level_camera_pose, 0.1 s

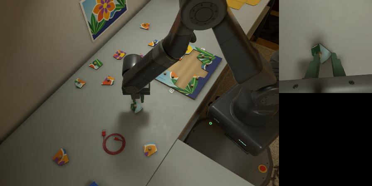R -72 878 546, 0 100 0, 100 0 -5, 24. Base. Camera 937, -6 83 55, 100 8 0
R482720387500600500600500495024 B500500500

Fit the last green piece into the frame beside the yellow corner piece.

R478721385500600500600500491024
